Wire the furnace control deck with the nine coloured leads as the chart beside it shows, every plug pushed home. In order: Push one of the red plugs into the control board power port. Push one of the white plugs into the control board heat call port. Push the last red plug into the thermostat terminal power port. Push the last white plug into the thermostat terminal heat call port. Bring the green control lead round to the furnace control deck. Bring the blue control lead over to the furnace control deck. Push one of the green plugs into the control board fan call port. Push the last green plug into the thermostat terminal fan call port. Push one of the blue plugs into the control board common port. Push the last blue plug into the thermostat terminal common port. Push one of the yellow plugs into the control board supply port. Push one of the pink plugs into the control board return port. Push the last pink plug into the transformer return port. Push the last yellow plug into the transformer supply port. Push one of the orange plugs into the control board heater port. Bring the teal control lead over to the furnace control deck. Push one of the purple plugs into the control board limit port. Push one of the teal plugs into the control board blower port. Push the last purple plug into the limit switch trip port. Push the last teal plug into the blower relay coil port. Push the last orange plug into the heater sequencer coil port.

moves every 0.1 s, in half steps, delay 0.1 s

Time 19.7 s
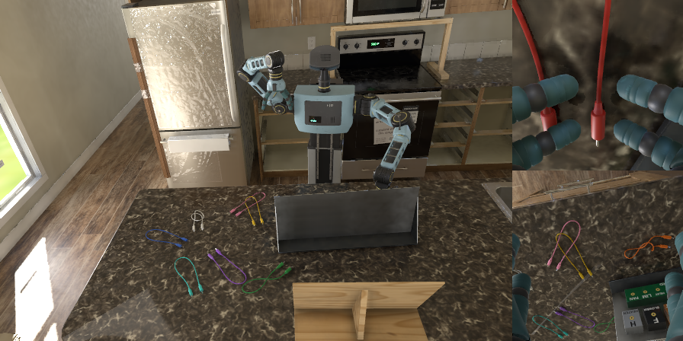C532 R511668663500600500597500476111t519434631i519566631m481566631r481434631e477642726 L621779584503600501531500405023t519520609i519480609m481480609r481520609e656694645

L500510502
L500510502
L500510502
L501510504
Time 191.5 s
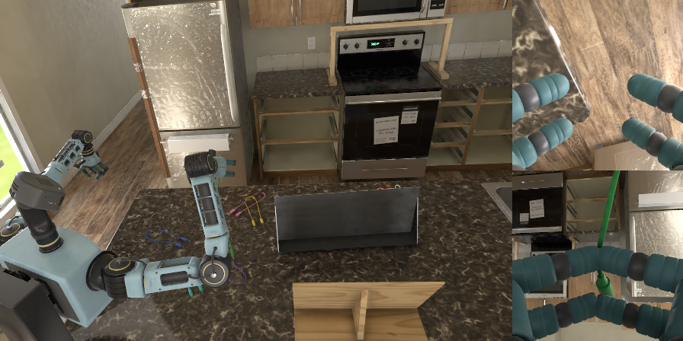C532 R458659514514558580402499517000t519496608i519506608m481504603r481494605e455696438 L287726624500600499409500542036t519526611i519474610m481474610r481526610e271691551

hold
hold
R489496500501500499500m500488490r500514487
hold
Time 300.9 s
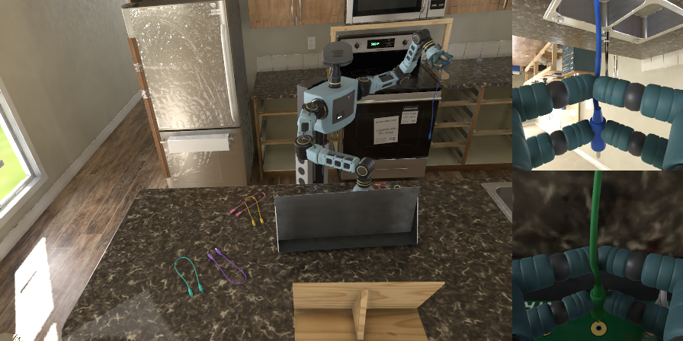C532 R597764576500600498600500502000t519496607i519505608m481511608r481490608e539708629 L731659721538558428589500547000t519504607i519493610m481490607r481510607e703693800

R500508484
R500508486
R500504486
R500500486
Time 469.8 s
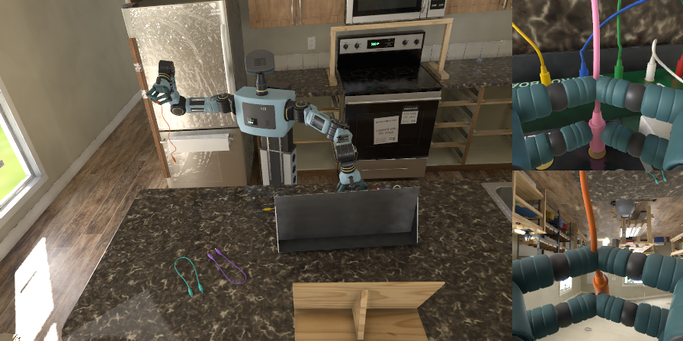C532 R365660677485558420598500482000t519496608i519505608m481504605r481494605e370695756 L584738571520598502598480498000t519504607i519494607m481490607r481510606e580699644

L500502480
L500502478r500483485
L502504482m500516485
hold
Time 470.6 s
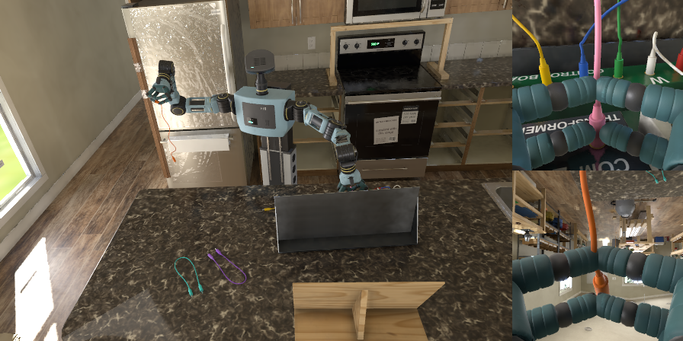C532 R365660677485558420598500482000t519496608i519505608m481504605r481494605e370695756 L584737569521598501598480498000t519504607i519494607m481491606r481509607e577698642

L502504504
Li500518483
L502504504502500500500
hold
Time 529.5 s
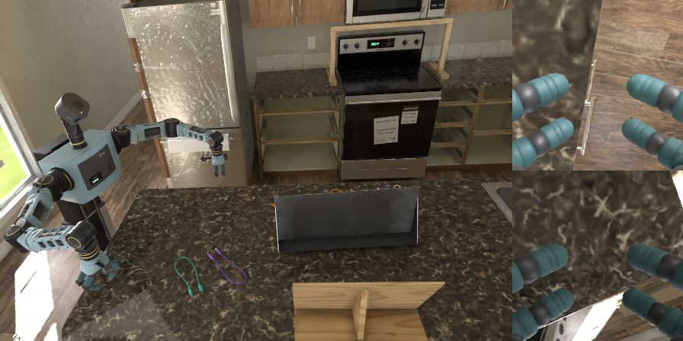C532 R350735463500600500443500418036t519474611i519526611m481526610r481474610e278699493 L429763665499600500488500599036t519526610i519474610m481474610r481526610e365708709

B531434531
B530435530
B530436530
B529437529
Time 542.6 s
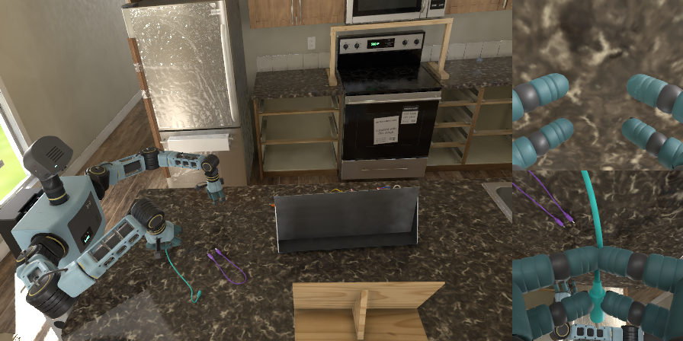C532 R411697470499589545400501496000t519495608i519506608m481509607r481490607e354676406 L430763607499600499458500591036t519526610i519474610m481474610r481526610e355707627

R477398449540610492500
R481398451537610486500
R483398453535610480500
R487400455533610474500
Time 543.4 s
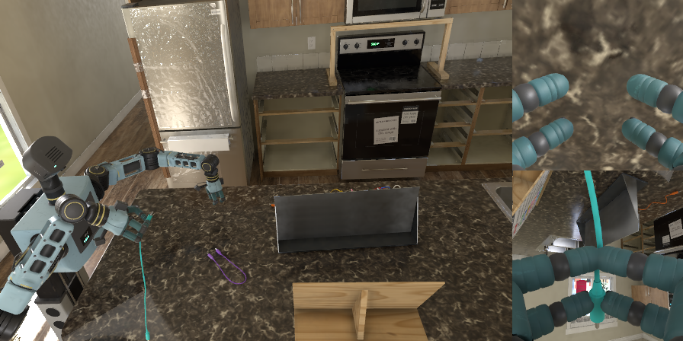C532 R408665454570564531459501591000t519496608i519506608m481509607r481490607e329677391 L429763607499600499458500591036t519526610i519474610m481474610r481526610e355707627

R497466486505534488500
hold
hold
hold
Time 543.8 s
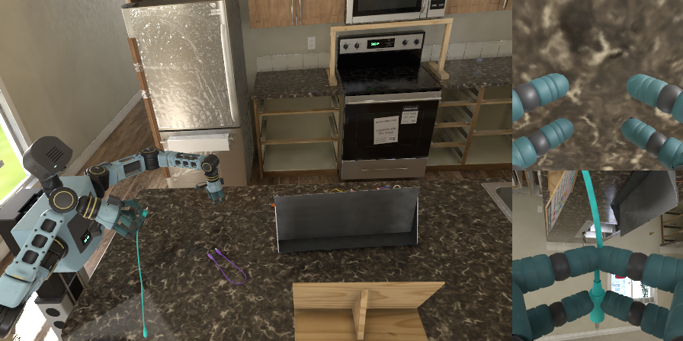C532 R408660452579558519477500597000t519496608i519506608m481509607r481490607e328674392 L430763607499600499458500591036t519526610i519474610m481474610r481526610e355707627

hold
hold
hold
hold
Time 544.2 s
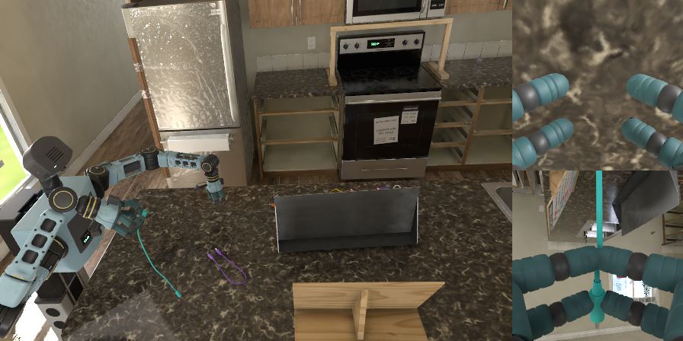C532 R408660452579558518478500597000t519495608i519506608m481509607r481490607e328674392 L430763607499600499458500591036t519526610i519474610m481474610r481526610e355707627

R498500500
hold
R496500500
hold
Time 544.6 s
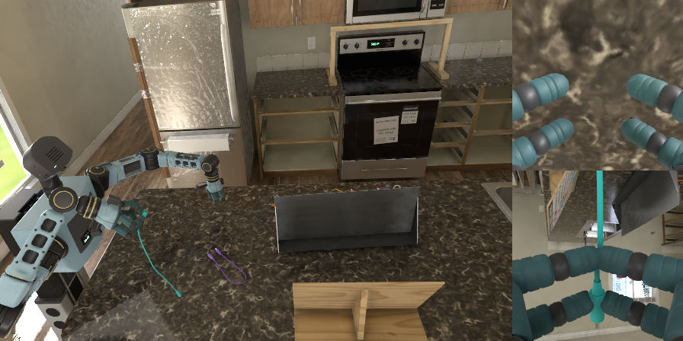C532 R408660452579558518478500597000t519495608i519506608m481509607r481490607e328674392 L430763607499600499458500591036t519526610i519474610m481474610r481526610e355707627

R496500500
hold
hold
hold
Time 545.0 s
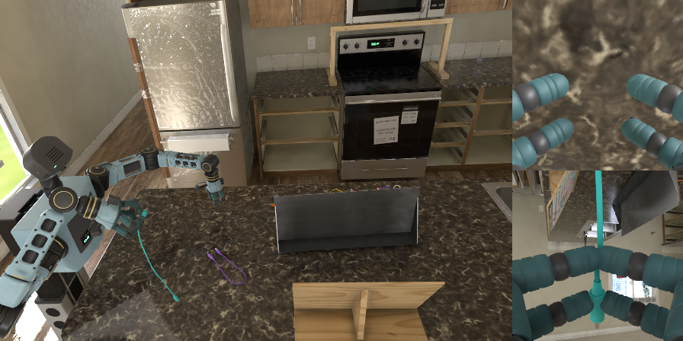C532 R408660452579558518478500597000t519495608i519506608m481509607r481490607e328674392 L430763607499600499458500591036t519526610i519474610m481474610r481526610e355707627

hold
hold
hold
hold
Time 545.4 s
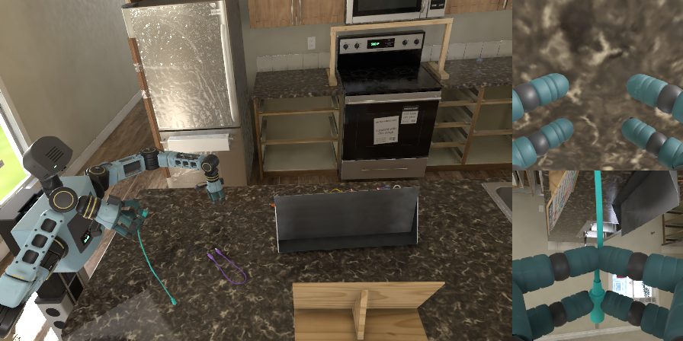C532 R408660452579558518478500597000t519495608i519506608m481509607r481490607e328674392 L430763607499600499458500591036t519526610i519474610m481474610r481526610e355707627

hold
hold
hold
hold
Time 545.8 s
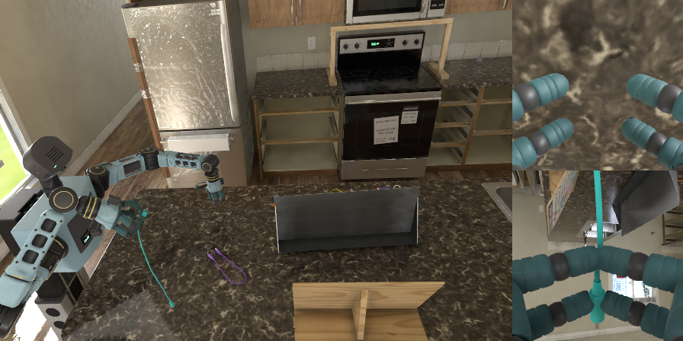C532 R408660452579558518478500597000t519495608i519506608m481509607r481490607e328674392 L430763607499600499458500591036t519526610i519474610m481474610r481526610e355707627

hold
hold
hold
hold
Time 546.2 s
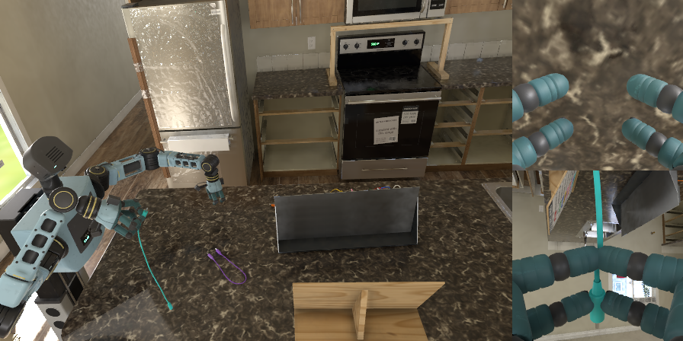C532 R408660452579558518477500597000t519495608i519506608m481509607r481490607e328674392 L430763607499600499458500591036t519526610i519474610m481474610r481526610e355707627

hold
hold
hold
hold
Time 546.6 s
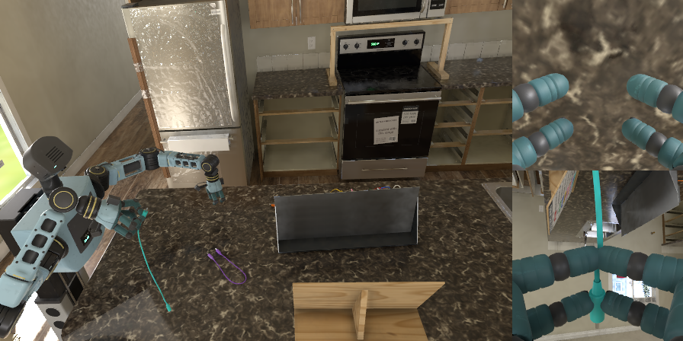C532 R408660452579558518477500597000t519495608i519506608m481509607r481490607e328674392 L430763607499600499458500591036t519526610i519474610m481474610r481526610e355707627

hold
hold
hold
hold
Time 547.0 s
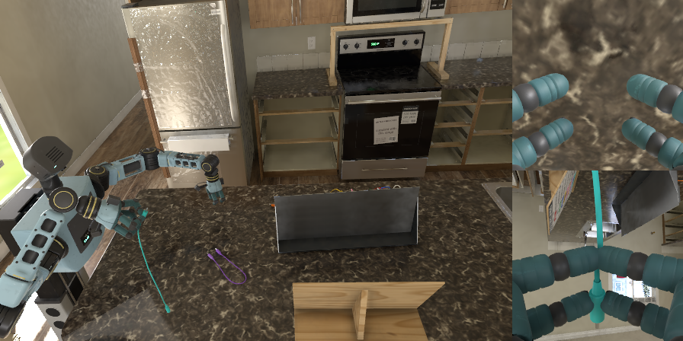C532 R408660452579558518477500597000t519495608i519506608m481509607r481490607e328674392 L430763607499600499458500591036t519526610i519474610m481474610r481526610e355707627

hold
hold
hold
hold
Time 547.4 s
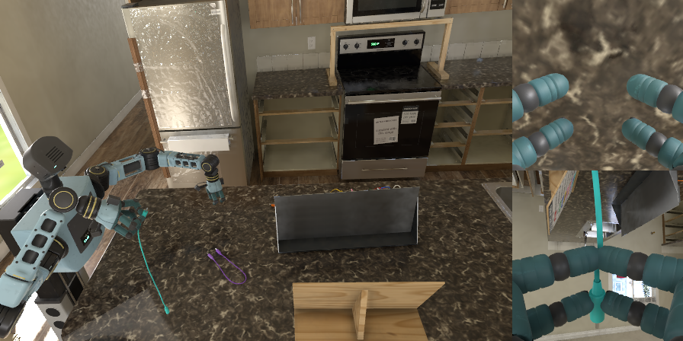C532 R408660452579558518478500597000t519495608i519506608m481509607r481490607e328674392 L430763607499600499458500591036t519526610i519474610m481474610r481526610e355707627

hold
hold
hold
hold
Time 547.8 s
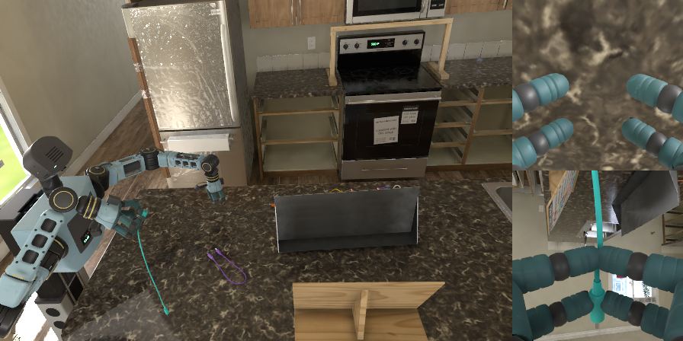C532 R408660452579558518478500597000t519495608i519506608m481509607r481490607e328674392 L430763607499600499458500591036t519526610i519474610m481474610r481526610e355707627

hold
hold
hold
hold
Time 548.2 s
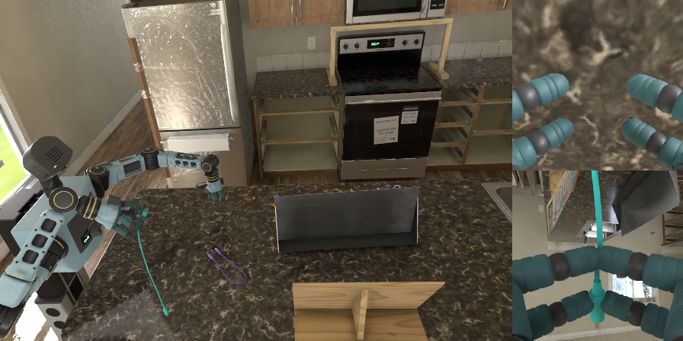C532 R408660452579558518478500597000t519495608i519506608m481509607r481490607e328674392 L430763607499600499458500591036t519526610i519474610m481474610r481526610e355707627

hold
hold
hold
hold
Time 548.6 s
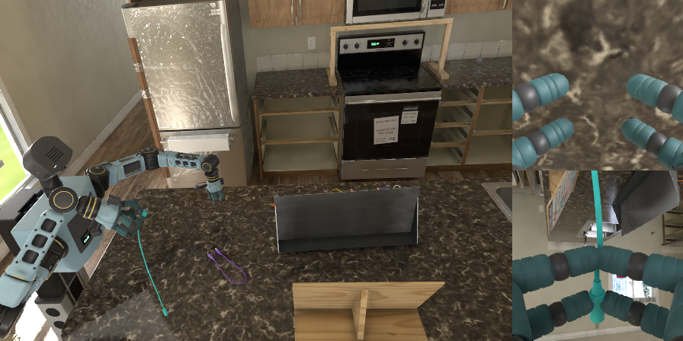C532 R408660452579558518478500597000t519495608i519506608m481509607r481490607e328674392 L430763607499600499458500591036t519526610i519474610m481474610r481526610e355707627

hold
hold
hold
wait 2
L497498484500490500500
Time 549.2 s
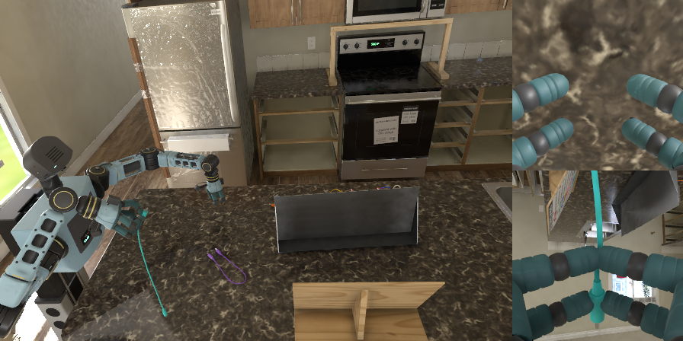C532 R408660452579558518478500597000t519495608i519506608m481509607r481490607e328674392 L430763607499600499458500591036t519526610i519474610m481474610r481526610e355707627

L498500462500478500500
L496500430500458500500
L496500400500440500500
L497500374500422500500
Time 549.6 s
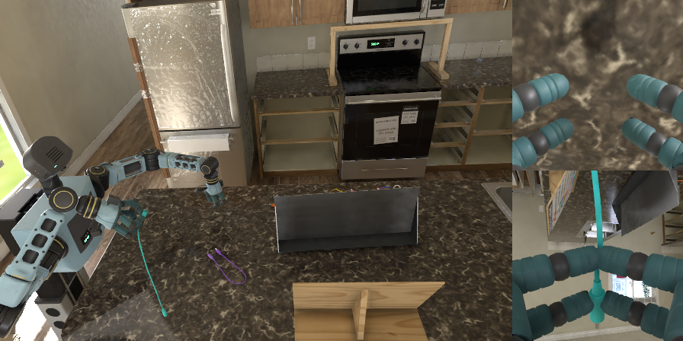C532 R408660452579558518478500597000t519495608i519506608m481509607r481490607e328674392 L429763601500600499445500584036t519526610i519474610m481474610r481526610e356708626

L498500356498412500500
L499500346498406500500
L499500344498402500500
L499500346498402500500
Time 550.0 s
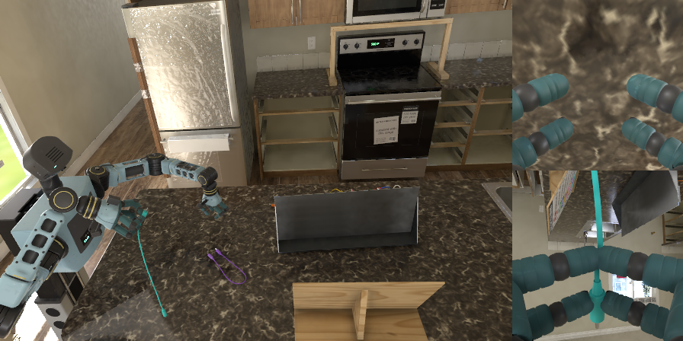C532 R408660452579558518478500597000t519495608i519506608m481509607r481490607e328674392 L430764578500600499413500549036t519526610i519474610m481474610r481526610e363711619

L501500348496400500500
L501500350496400500500e551514413
L502500354496400498500
L500504358498404498500
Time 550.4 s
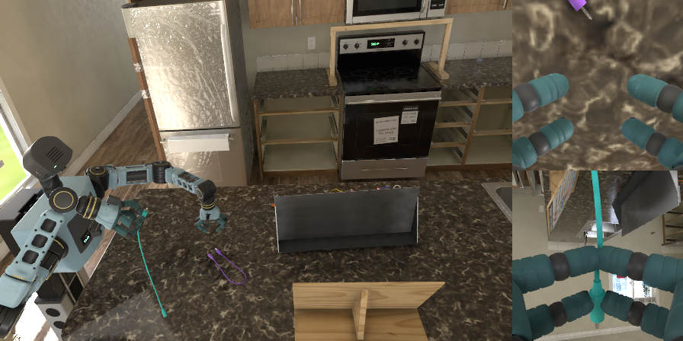C532 R408660452579558518478500597000t519495608i519506608m481509607r481490607e328674392 L430764553500600498400500496036t519526610i519474610m481474610r481526610e371714607

L500510366498408498500
L500524388498422498500
L499536412498436498500
L497544444498458498500
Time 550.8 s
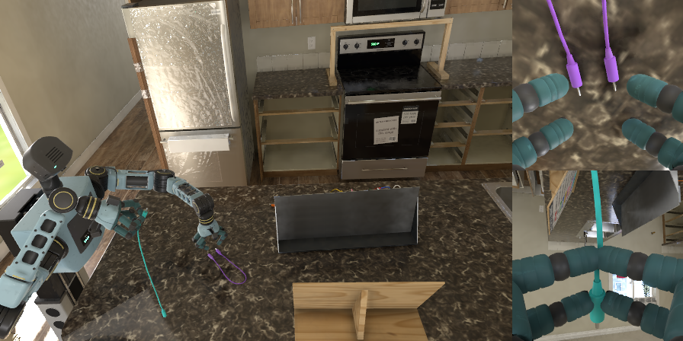C532 R408660451579558518478500597000t519495608i519506608m481509607r481490607e328674392 L431766533501600498413500450036t519526610i519474610m481474610r481526610e377717592

L496542470498476498500
L497532490
L498516498500496498500
hold
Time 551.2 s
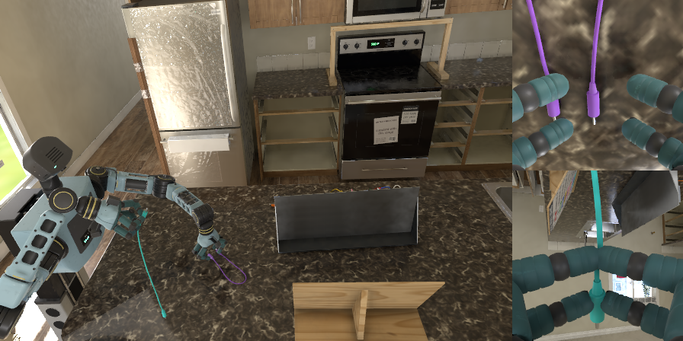C532 R408660451579558518478500597000t519495608i519506608m481509607r481490607e328674392 L431772527502600497422500438036t519526610i519474610m481474610r481526610e378720585

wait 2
L498500502
hold
L498500504
hold
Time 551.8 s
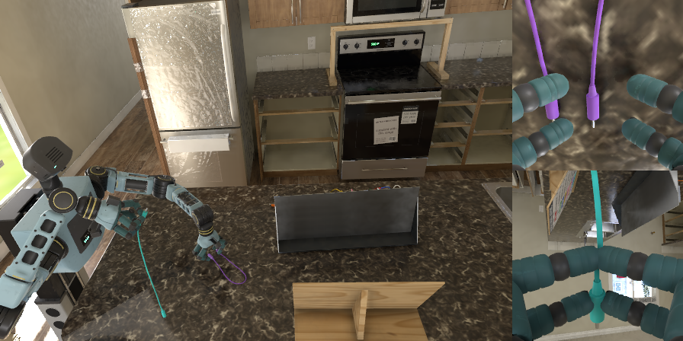C532 R408660451579558518478500597000t519495608i519506608m481509607r481490607e328674392 L431773527502600498422500438036t519526610i519474610m481474610r481526610e378720585

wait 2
L498520506498498500500t500496499i500504499m500504499r500496499
L498538508498496500500
L499552510
L501552510500496500500t500495499i500506499m500505499r500494499
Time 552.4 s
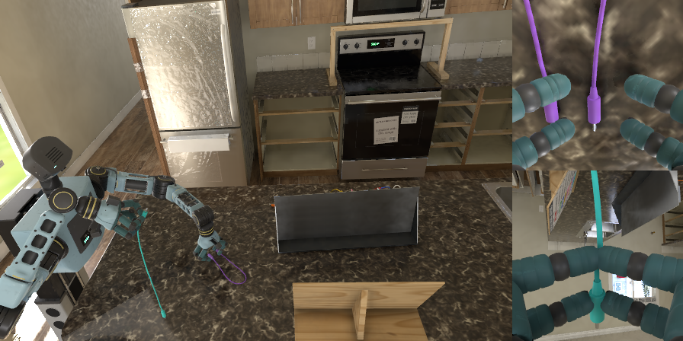C532 R408660451579558519478500597000t519495608i519506608m481509607r481490607e328674392 L431775528502600497422500437031t519523610i519476610m481476609r481524610e377721586

L498544506t500495500m500505500
L498534504t500495500i500505500m500505500r500495500e498506496
L498520502t500495500i500505500m500505500r500495500
Lt500495500i500505500m500504501r500496501
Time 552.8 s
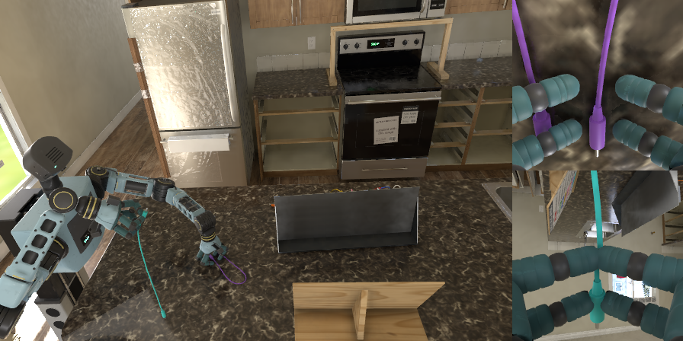C532 R408660451579558518478500597000t519495608i519506608m481509607r481490607e328674392 L431782528502600497423500436020t519518609i519481609m481482608r481518608e376724585

Lt500495500i500505500m500504501r500496501
Lt500495500i500505500m500504501r500496501
Lt500496501i500504501m500503502r500497502
Lt500496501i500504501m500498502r500502502
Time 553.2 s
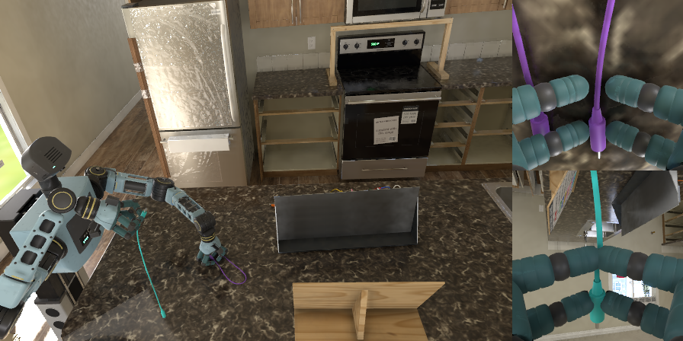C532 R408660451579558519477500597000t519495608i519506608m481509607r481490607e328674392 L431783528502600498423500436008t519512608i519487608m481487607r481513607e377723585

Lt500496501i500504501
Lt500496501i500504501
Lt500496501i500504501
Lt500496501i500504501
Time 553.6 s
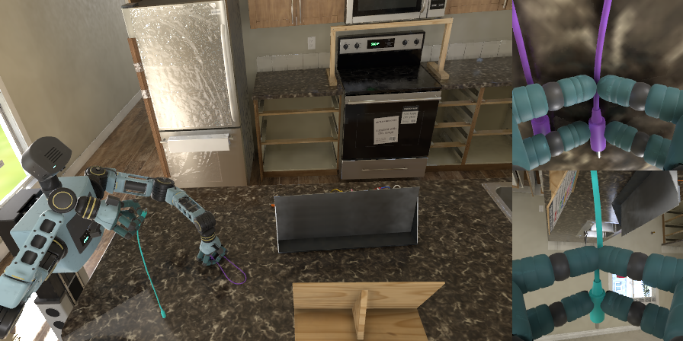C532 R408660451579558519477500597000t519495608i519506608m481509607r481490607e328674392 L431783528502600497423500436000t519507608i519492608m481487607r481513607e377723585

Lt500498499i500503498m500502500r500498500
Lt500493494i500512491m500511493r500489493
Lt500489489i500518483m500518486r500482486
Lt500487488i500520481m500519484r500482484
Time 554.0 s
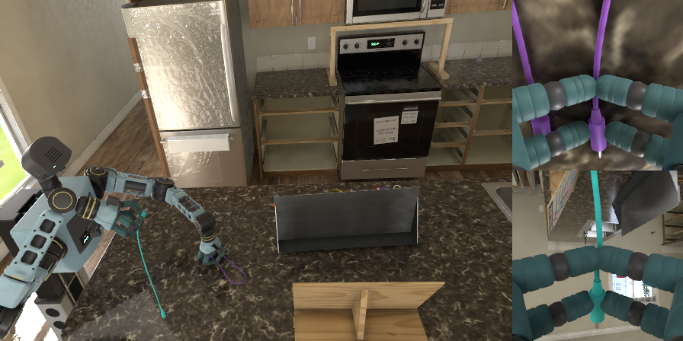C532 R408660451579558519478500597000t519495608i519506608m481509607r481490607e328674392 L431783528502600497423500436000t519505608i519492608m481488607r481512607e377724585

Li500518483m500517486r500483486
Lt500488490
hold
hold
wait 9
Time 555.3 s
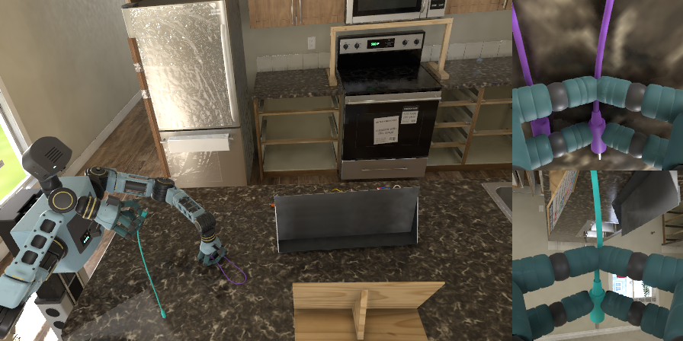C532 R408660451579558519477500597000t519496608i519506608m481509607r481490607e328674392 L431783528502600497423500436000t519504607i519494607m481490605r481510605e377724585

hold
hold
hold
hold
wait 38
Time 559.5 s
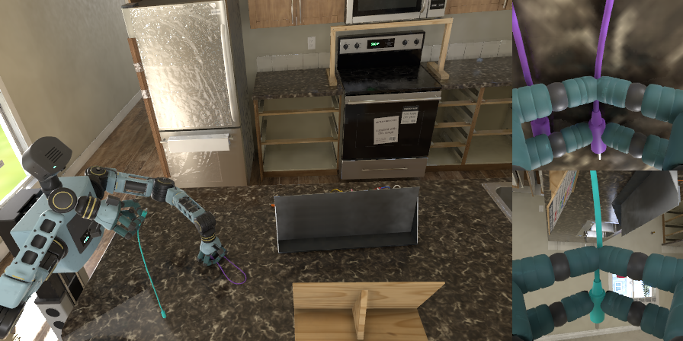C532 R408660451579558519478500597000t519496608i519506608m481509607r481490607e328674392 L431783528502600497423500436000t519504607i519494607m481490605r481510605e377724585

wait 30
L496500504
L496488504
L496460504500506500500
L494428506502514502500
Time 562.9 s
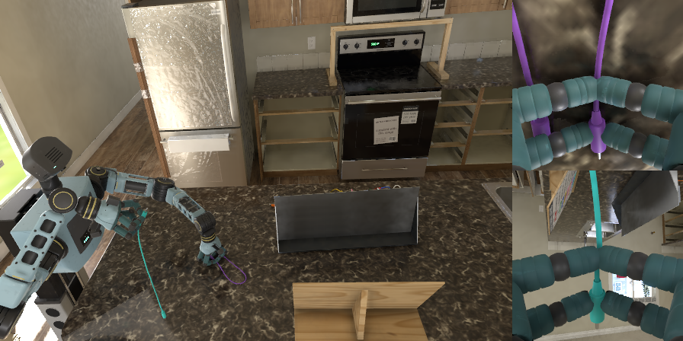C532 R408660451579558519478500597000t519496608i519506608m481509607r481490607e328674392 L431783529502600498423500436000t519504607i519494607m481490606r481510606e376724585

L490392509506530504500
L485370515510548505500m500517485
L481354521517568509500
L476348527523584509500e522408501
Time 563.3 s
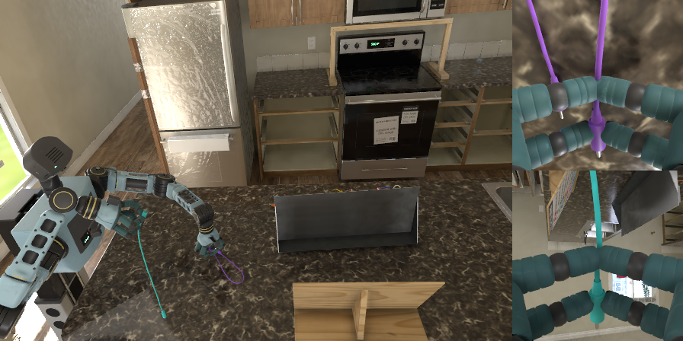C532 R408660452579558518477500597000t519496608i519506608m481509607r481490607e328674392 L430769530501600500415501447000t519504607i519494607m481490606r481510606e378718587

L472346538529590508500e519382509
Re500498500 L471348550532590506500e509358520
L468352564536584504500e496346528
L466356574538578500500e478344537
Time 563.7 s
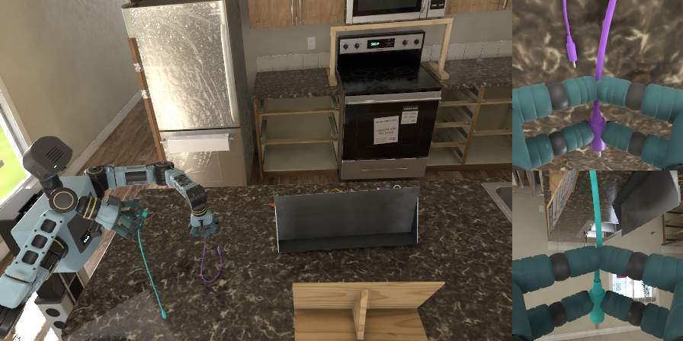C532 R408660451579558518478500597000t519496608i519506608m481509607r481490607e328674392 L427745535501599513400502491000t519504607i519494607m481490606r481510606e381702589

L465360582538574496500e460344542
L465362588538570494500e441348548
L467364592537568490500e425358552
L467364592537566486500e411376557
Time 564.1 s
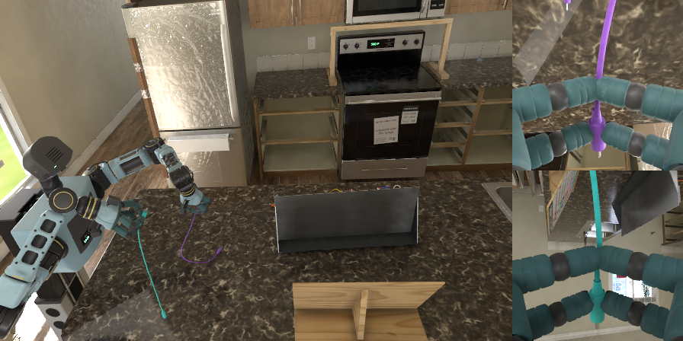C532 R408660451579558519477500597000t519496608i519506608m481509607r481490607e328674392 L422723547514594531406503534000t519504607i519494607m481490606r481510606e376677596

L469364592535566482500e404406570
L469364592533568478500e402440580
L471364592531568474500
L473364592528568470500
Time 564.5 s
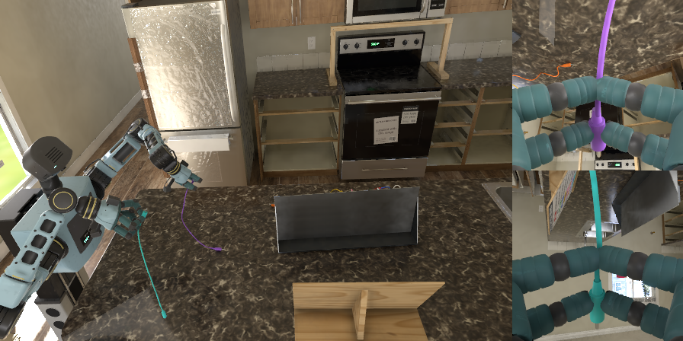C532 R408660451579558519477500597000t519496608i519506608m481509607r481490607e328674392 L418701561536585538425502566000t519504607i519494607m481490606r481510606e361660607

L475364590524568469500
L477364589522566467500
L477370583518562467500
L480382575514556467500
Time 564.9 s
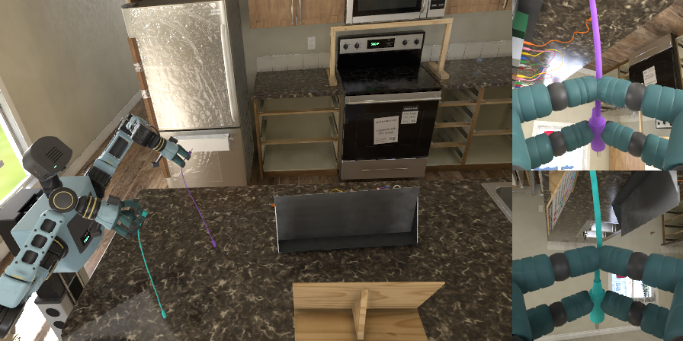C532 R408660452579558519477500597000t519496608i519506608m481509607r481490607e328674392 L415679575563572530456502590000t519504607i519494607m481490606r481510606e346662623

L483406559510546473500
L489430545507534480500
L492458527503520486500
hold
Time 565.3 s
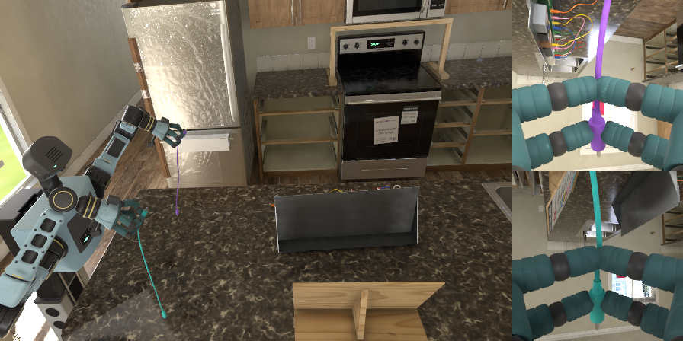C532 R408660452579558519477500597000t519496608i519506608m481509607r481490607e328674392 L413663585579560513483501598000t519504607i519494607m481490606r481510606e335670633

L496490504
hold
hold
hold
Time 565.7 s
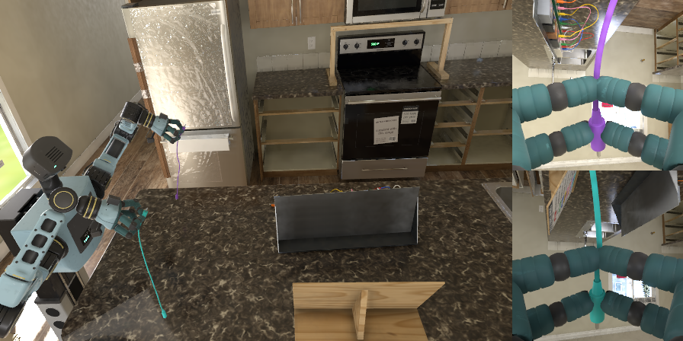C532 R408660452579558518477500597000t519496608i519506608m481509607r481490607e328674392 L413660587581557510487501599000t519504607i519494607m481490606r481510606e334672634

hold
hold
L496498498
L496498496
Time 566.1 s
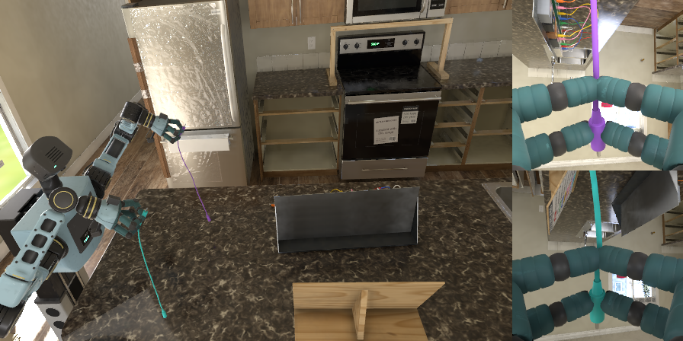C532 R408660452579558518477500597000t519496608i519506608m481509607r481490607e328674392 L413660587581557511487501599000t519504607i519494607m481490606r481510606e334672634

hold
hold
hold
hold
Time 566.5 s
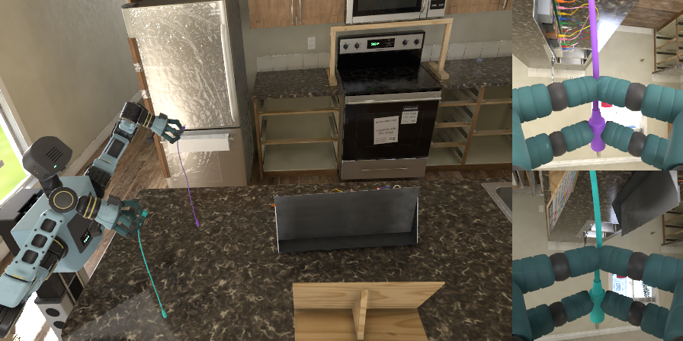C532 R408660452579558518478500597000t519496608i519506608m481509607r481490607e328674392 L413660586581557511487501599000t519504607i519494607m481490606r481510606e334672634

hold
hold
hold
hold
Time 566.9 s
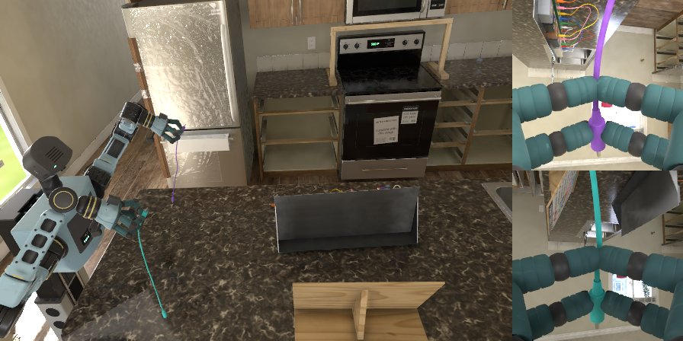C532 R408660452579558518478500597000t519496608i519506608m481509607r481490607e328674392 L413660586581557511487501599000t519504607i519494607m481490606r481510606e334672634

hold
hold
hold
hold
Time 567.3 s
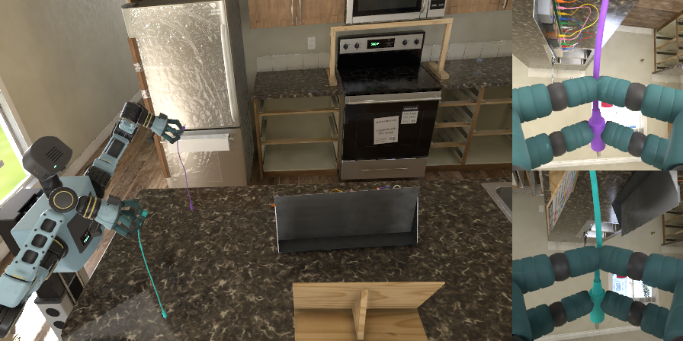C532 R408660452579558518478500597000t519496608i519506608m481509607r481490607e328674392 L413660586581557511487501599000t519504607i519494607m481490606r481510606e334672634

hold
hold
hold
hold
